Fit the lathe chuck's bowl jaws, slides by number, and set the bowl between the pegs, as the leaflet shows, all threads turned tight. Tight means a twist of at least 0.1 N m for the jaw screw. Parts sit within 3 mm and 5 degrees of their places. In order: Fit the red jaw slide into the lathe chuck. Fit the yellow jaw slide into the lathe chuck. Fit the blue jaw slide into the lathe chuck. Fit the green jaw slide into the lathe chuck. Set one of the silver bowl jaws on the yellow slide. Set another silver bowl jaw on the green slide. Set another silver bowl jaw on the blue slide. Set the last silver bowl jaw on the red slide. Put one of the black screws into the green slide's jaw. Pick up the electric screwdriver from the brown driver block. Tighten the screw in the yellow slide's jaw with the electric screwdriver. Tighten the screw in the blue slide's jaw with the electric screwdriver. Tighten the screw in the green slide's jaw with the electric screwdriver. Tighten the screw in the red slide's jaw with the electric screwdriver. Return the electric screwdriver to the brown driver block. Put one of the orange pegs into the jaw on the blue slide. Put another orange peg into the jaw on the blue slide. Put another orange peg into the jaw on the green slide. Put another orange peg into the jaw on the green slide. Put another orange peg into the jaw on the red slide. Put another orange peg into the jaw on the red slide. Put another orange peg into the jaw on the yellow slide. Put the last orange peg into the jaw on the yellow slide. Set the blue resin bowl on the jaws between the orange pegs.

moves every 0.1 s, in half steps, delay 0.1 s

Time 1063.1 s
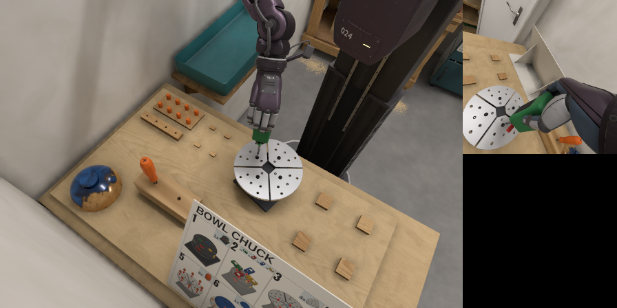C559 R523641360495600502492501400035t521516605i516564606m503562605r489560601l477559592e495568435

R476464485500508502500e511476506
R448474469500516500500t494532489e508486497
R423484454500522500500e506498487
R404494445500526502500t494532489i501481496r501494498e501512476
R401500443500528502500e500518468
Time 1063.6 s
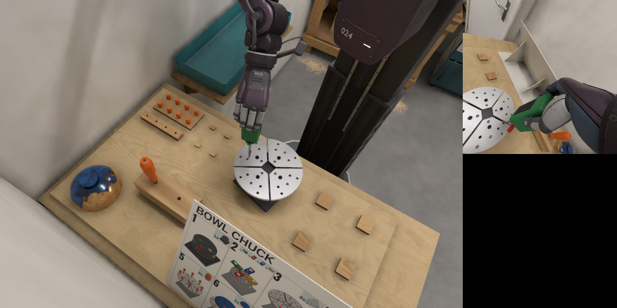C559 R513635355495600502483501401036t517515605i516564605m503563605r489561602l477559592e497564435

R401504443500528502500e499524462
R403508443498528502500i500483496r500494498e500530456
R403512443498528502500e501536450
R404516445500528502500e503542446
R406522445500526502500e506552440
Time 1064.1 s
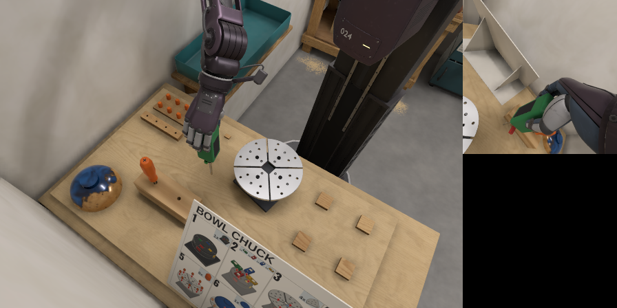C559 R489637341496600503461501408036t514514605i518563606m503563605r489562601l477559592e497571426

R416526451500524502500e510556439
R436528461500520502500t498533489r501494499e511550449
R461524477499512504500e509534463
R483516490497506504500
R495508495
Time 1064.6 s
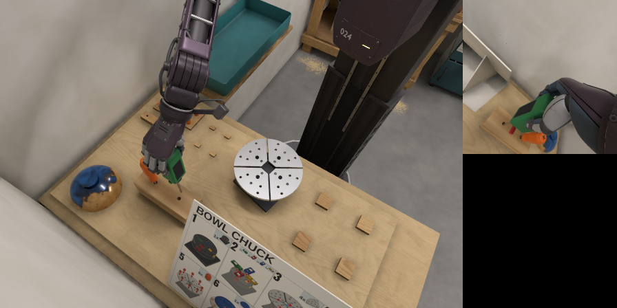C559 R471643332496600505446502416036t513514605i517563606m503563605r489563601l477559592e499582413

hold
hold
hold
hold
hold
hold
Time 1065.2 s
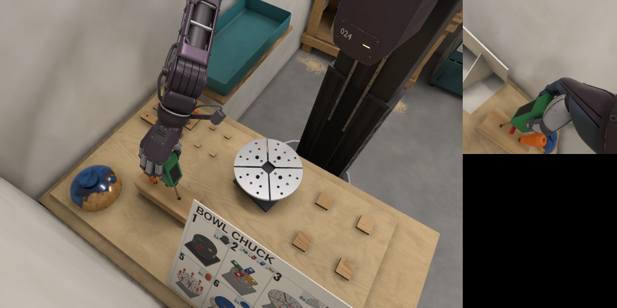C559 R469645331495600503444500417036t513514605i518563606m503563605r490563602l477559592e499583412

R504496501502500500500
hold
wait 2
R504500501
R504504501
R504510501
